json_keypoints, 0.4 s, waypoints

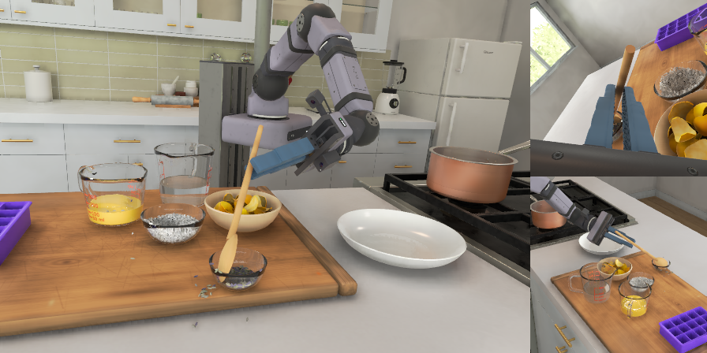R 343 -567 147, -32 -93 -16, -64 34 -69, 10. Camera 630 -1089 303, -44 85 -27, 88 48 6
{"arm": {"points": [381.4, -455.4, 166.8, 352.9, -572.6, 157.8, 333.5, -562.4, 137.1]}}

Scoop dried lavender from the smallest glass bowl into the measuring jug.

{"arm": {"points": [366.1, -464.8, 181.8, 335.3, -578.0, 154.3, 325.3, -569.8, 139.0]}}
